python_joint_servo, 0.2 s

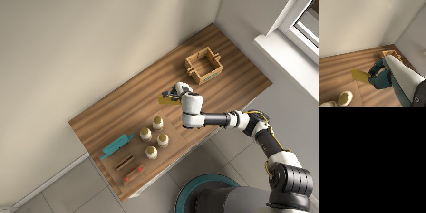R joints 7 46 114 15 -102 100, 435 -487 1057, 32 12 -94, 9 -99 -10, 0, tips 15 38 124, 23 53 125, 7 53 125, -10 40 60, -19 35 58. Torso joints 445. Base. Camera 383 -74 2170, 9 -30 -95, -97 -22 -2
arm.servo_j([0.130, 0.800, 1.985, 0.262, -1.772, 1.738])
arm.gripper.move(0.000)
arm.move_thumb(0.015, 0.038, 0.124)
arm.move_index(0.023, 0.053, 0.125)
arm.move_middle(0.007, 0.053, 0.125)
arm.move_ring(-0.010, 0.040, 0.060)
arm.move_little(-0.019, 0.035, 0.058)
torso.move(0.445)
base.move(0.000, 0.000, 0.000)

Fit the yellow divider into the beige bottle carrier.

arm.move_thumb(0.017, 0.056, 0.117)
arm.move_index(0.021, 0.043, 0.121)
arm.move_middle(0.006, 0.045, 0.121)
arm.move_little(-0.019, 0.035, 0.059)
